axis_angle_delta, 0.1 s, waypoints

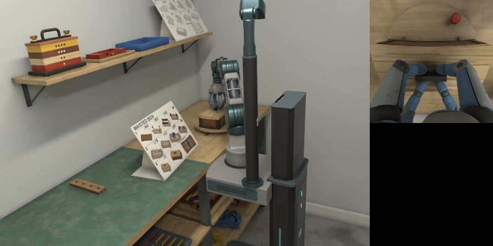R 438 -514 137, 8 -2 -100, 70 71 4, 35, tips 0 -27 157, 28 0 157, 0 27 157, -28 0 157. Base. Camera -527 1327 817, 52 -78 -35, -85 -52 -9

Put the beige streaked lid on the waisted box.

position: -0.5 1.0 2.2; rotation: 0.11 0.00 -0.99 6.8; gripper: 2.8; thumb: 0.0 0.1 -0.1; index: -0.4 0.0 -0.1; middle: 0.0 -0.4 -0.1; ring: 0.3 0.0 -0.1
base: 0.0 0.0 0.0
